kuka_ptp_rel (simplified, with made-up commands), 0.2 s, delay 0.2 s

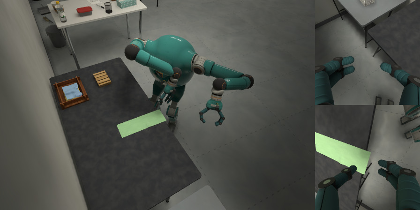R joints 153 21 -95 108 -80 80 137, 377 92 87, 33 -15 -93, -86 36 -36, 50, tips 0 -34 145, 12 33 147, -12 33 147. L joints 21 95 38 122 -101 88 -41, 498 422 189, 57 12 -82, 20 -98 0, 56, tips 0 37 134, 12 -36 136, -12 -36 136. Torso joints 316. Base. Camera 1214 343 1136, -59 -21 -78, -38 92 4

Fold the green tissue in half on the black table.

R: PTP_REL {A1 0.57, A2 -8.28, A3 -3.61, A4 -7.22, A5 -0.18, A6 4.14, A7 5.30}
R: GRIP(50.2)
L: PTP_REL {A1 0.05, A2 0.22, A3 -0.18, A4 -0.05, A5 0.06, A6 -0.14, A7 0.11}
